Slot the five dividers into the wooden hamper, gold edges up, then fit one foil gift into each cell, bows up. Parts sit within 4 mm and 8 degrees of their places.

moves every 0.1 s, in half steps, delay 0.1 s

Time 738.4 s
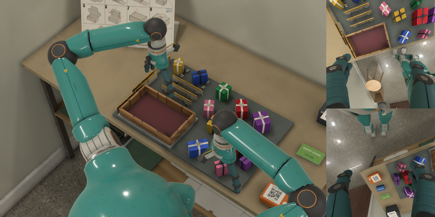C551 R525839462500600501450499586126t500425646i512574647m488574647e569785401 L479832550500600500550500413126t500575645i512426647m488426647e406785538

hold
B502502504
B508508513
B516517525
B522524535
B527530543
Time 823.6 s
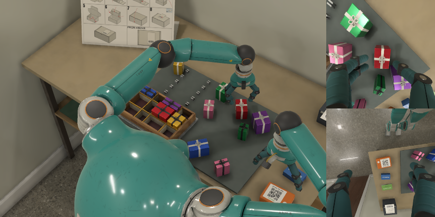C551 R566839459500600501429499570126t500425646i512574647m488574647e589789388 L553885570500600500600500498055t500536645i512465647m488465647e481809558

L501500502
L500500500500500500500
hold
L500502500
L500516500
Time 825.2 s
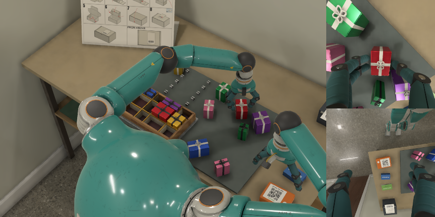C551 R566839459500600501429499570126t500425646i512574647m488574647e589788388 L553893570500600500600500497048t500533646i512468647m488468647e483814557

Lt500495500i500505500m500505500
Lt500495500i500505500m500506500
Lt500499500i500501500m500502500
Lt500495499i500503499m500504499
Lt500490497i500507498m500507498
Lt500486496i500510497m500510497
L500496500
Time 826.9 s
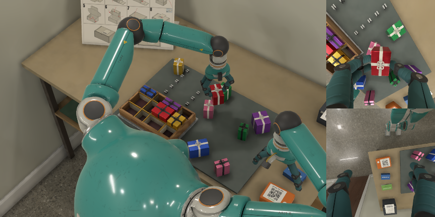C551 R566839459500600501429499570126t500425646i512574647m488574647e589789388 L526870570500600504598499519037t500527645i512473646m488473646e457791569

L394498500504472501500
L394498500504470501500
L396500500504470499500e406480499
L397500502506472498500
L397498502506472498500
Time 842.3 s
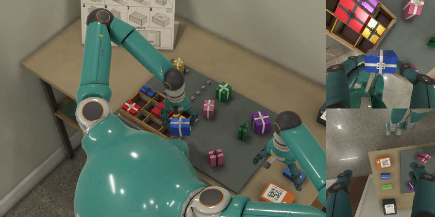C551 R566839459500600501429499570126t500425646i512574647m488574647e589788388 L493874537505600502599495489065t500542645i512460646m488460647e434783571

L411500560510560493500e359508477
L410506558509554495500e360512466
L423510552509544495500
L449522535506530498500
L475532515502516501500
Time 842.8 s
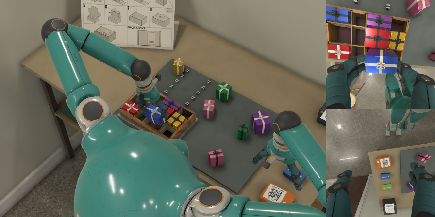C551 R566839459500600501429499570126t500425646i512574647m488574647e588788387 L469876553514599505580492440065t500542645i512460646m488460647e397785564

L493520506502506499500
hold
hold
hold
L502504499501500502500
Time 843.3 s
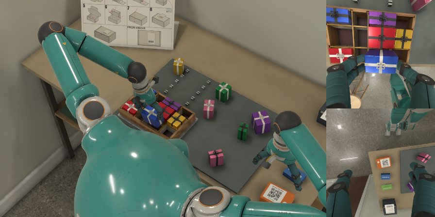C551 R566839459500600501429499570126t500425646i512574647m488574647e588788388 L467880555514599505577493436065t500542645i512460646m488460647e394787563

L502510501501500504500
L502514499
L500512500
L496508499
L494504500499500502500
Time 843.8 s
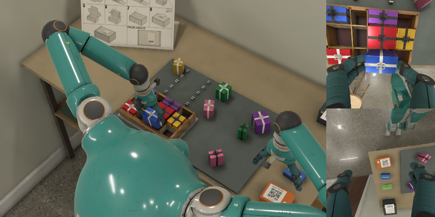C551 R566839459500600501429499570126t500425646i512574647m488574647e588788388 L467882555512599506577494436065t500542645i512460646m488460647e397787565

L498506499497500505500
L504510501496500509500
L509514504494500516500
L514518504493500519500
L509524504496500514500
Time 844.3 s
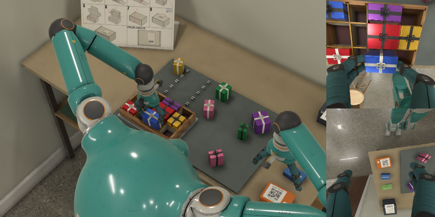C551 R566839459500600501429499570126t500425646i512574647m488574647e588788388 L468885555503600502577499436065t500542645i512460646m488460647e402788567

L504528501498500507500
L500526500
L500518500
L500510500
L500506500
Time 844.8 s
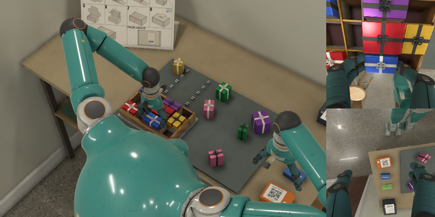C551 R566839459500600501429499570126t500425646i512574647m488574647e588788388 L469891555498600500577502436065t500542645i512460646m488460647e410790571

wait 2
L500500500
hold
Lt500489499i500509499m500509499
Lt500496500i500503500m500503500
L500498500t500501500i500499500m500499500
Lt500502500i500498500m500498500
L500494500t500503500i500497500m500497500
L502476499t500503500i500496500m500496500e496482495
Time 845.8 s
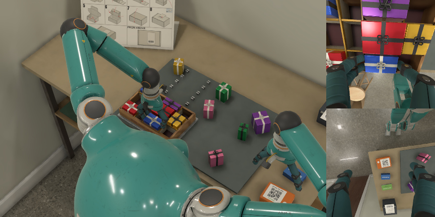C551 R566839459500600501429499570126t500425646i512574647m488574647e588788388 L469892555498600500577501436070t500545645i512458646m488458647e410791571

L507458496t500507500i500493500m500493500
L532462474500508500500t500505500
L560472454500516500500t500503500
L578486443500522500500
L581496440498526501500e610496509
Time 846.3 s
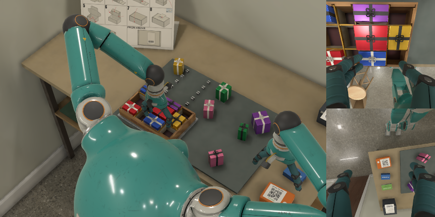C551 R566839459500600501429499570126t500425646i512574647m488574647e589788388 L475884550499600501573501432083t500551645i512451647m488451647e416786571

L581502440498530501500e613498502
L581500440499532498500e609502495
L581500440499534498500e604506488
L583500440499534498500e602508480
L583500440499532498500e596508473
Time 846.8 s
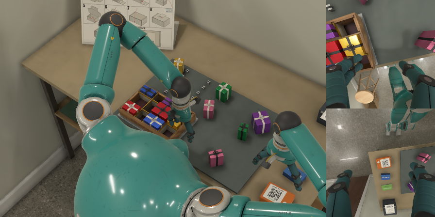C551 R566840459500600501429499570126t500425646i512574647m488574647e589789388 L497883534499600501551501414083t500551645i512451646m488451647e446787571

L580502438499530498500e593510470
L579500441499528498500e586512466
L574500446499524498500e577512464
L559498457499516498500
L541500468499510498500
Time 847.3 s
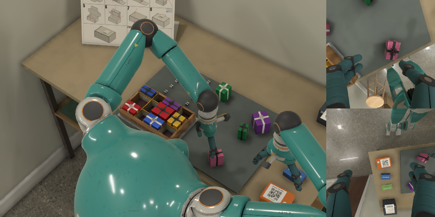C551 R566839459500600501429499570126t500425646i512574647m488574647e588788388 L519883518500600501526501404083t500551645i512451646m488451647e471789562

L521500486
hold
L500500500
hold
Lt500494500i500504500m500504500
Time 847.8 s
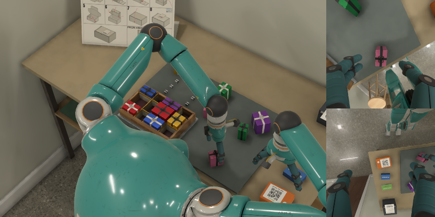C551 R566839459500600501429499570126t500425646i512574647m488574647e589788388 L524883514500600501522501402083t500551645i512451646m488451647e476791559

Lt500486500i500512500m500512500
Li500512500
Lt500492500i500512500m500512500
Lt500491500i500511500m500511500
Lt500497500i500502500m500502500
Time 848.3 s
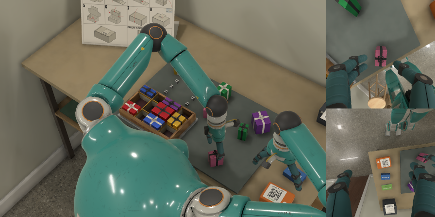C551 R566839459500600501429499570126t500425646i512574647m488574647e588788388 L524883514501600501522501402057t500537646i512464647m488464647e476790559

Lt500498500i500502500m500503500
Lt500498500i500502500m500502500
Lt500493499i500506499m500507499
Lt500498500i500501500m500502500
Lt500493499i500505499m500505499
Lt500501500i500501500m500499500
L500504500m500499500
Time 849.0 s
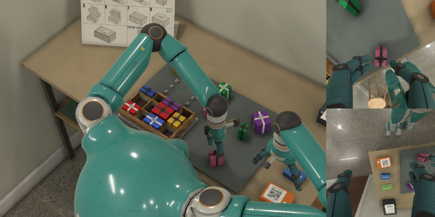C551 R566839459500600501429499570126t500425646i512574647m488574647e588788388 L524883514501600501522501402040t500528645i512471646m488471646e476790559

L500516500i500499501m500499501
L500530500498500501500
L500534500
L500530500
L500518500
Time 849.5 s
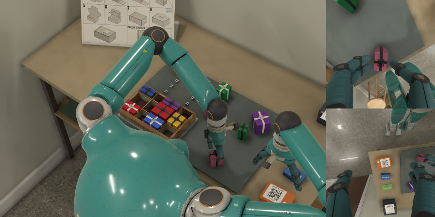C551 R566839459500600501429499570126t500425646i512574647m488574647e589788388 L524889514500600500522500402043t500531645i512470647m488470647e477794559

hold
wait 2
Lt500496501i500505500m500506500
hold
Lt500495500i500505500m500506499
Lt500494500i500505500m500506500
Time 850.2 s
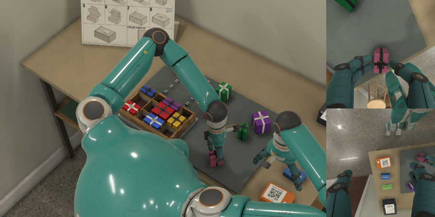C551 R566839459500600501429499570126t500425646i512574647m488574647e588788388 L524891514500600500522500402037t500528646i512473647m488474647e477796559

Lt500494500i500505500m500506500
Lt500495500i500506500m500505500
Lt500500499i500506500m500501500
Lt500495498i500503499m500504498
Lt500490497i500505498m500508498
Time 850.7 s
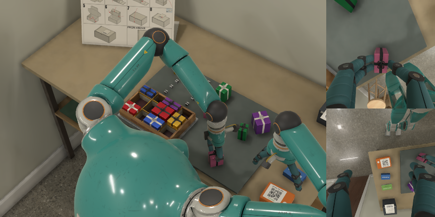C551 R566839459500600501429499570126t500425646i512574647m488574647e588788388 L524891514500600500522500402028t500524646i512479647m488479647e477796559

Lt500484495i500508496m500511496
L500486500i500509497
L499464502i500510497m500512496
L493442519501506502500
L482428540499518504500
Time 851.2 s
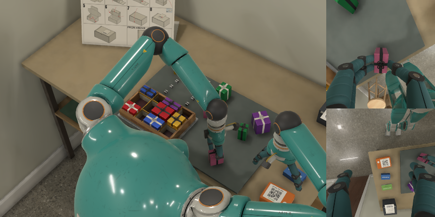C551 R566839459500600501429499570126t500425646i512574647m488574647e589788388 L524887514500600500522500402026t500522645i512479646m488480647e476793559

L470432562497530505500
L460452582498540507500e424474532
L455472593496548507500e424488532
L455486598496554507500e425502529
L453496598494556508500e430512526
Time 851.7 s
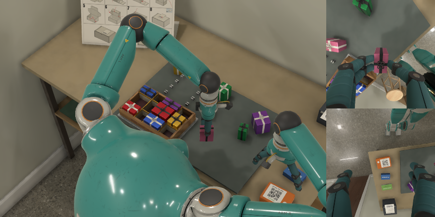C551 R566839459500600501429499570126t500425646i512574647m488574647e588788388 L516873531496600498492498400026t500522645i512479646m488480647e458785567

L453498598494556508500
L453506598494552508500
L454510596495548505500
L462516579495538505500
L475526551497524505500
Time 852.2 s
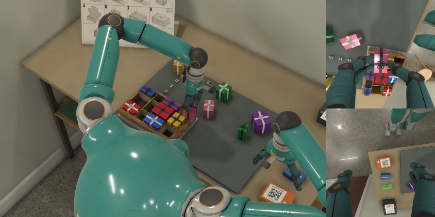C551 R566839459500600501429499570126t500425646i512574647m488574647e589788388 L503873558488599496447490416026t500522645i512479646m488480647e441790573

L489524526499514502500
hold
L501502502
hold
hold
